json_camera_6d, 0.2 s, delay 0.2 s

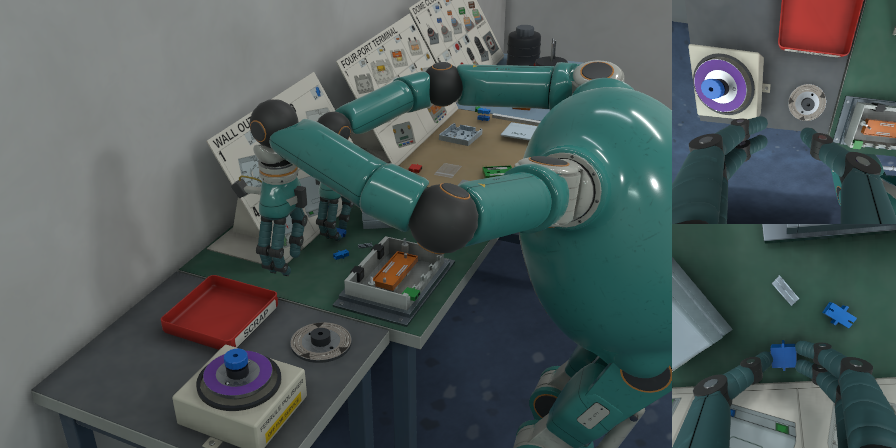R 4 11 1849, 4 86 50, -49 46 -74, 24, tips 0 -21 145, 12 20 146, -12 20 147. L -79 54 1387, 5 87 50, 42 -47 78, 36, tips 0 27 146, 12 -26 147, -12 -26 147. Base. Camera 955, -5 -87 -50
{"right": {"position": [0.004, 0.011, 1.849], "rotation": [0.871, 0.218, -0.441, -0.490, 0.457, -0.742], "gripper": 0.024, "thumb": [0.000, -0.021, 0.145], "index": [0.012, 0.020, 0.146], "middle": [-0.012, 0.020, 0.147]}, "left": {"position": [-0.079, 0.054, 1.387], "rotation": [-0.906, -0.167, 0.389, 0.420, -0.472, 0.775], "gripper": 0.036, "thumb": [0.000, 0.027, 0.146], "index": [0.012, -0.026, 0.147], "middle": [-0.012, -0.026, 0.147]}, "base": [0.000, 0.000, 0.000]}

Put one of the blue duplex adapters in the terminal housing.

{"right": {"position": [0.010, -0.038, 1.805], "rotation": [0.937, 0.138, -0.322, -0.347, 0.484, -0.803], "gripper": 0.009, "thumb": [0.000, -0.014, 0.143], "index": [0.012, 0.016, 0.145], "middle": [-0.012, 0.014, 0.145]}, "left": {"position": [-0.079, 0.054, 1.387], "rotation": [-0.906, -0.168, 0.389, 0.420, -0.472, 0.775], "gripper": 0.036, "thumb": [0.000, 0.027, 0.146], "index": [0.012, -0.026, 0.147], "middle": [-0.012, -0.026, 0.147]}, "base": [0.000, 0.000, 0.000]}
